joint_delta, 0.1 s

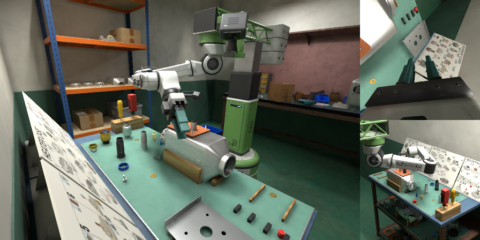R joints 40 77 -90 108 -103 42 -89, 798 274 210, 30 72 -62, 23 57 79, 30. Torso joints 377. Base. Camera 1144 630 407, -65 -70 -30, -74 68 2

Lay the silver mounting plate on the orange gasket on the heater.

R420538484407577567429500 B500500500
